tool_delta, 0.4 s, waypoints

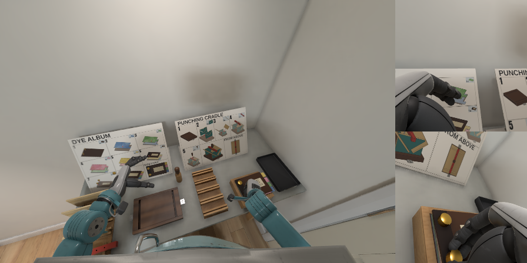R 227 643 219, -1 100 1, 48 0 88, 13, tips 15 33 124, 24 60 125, 6 61 125. L -202 487 253, 58 63 51, 42 31 -85, 96, tips 15 12 123, 21 -106 124, 4 -106 125. Base. Camera 717, 0 72 70, 100 0 0

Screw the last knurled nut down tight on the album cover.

R501498500499498548487t502512497i499495498m500495498 L500500500 B500500500
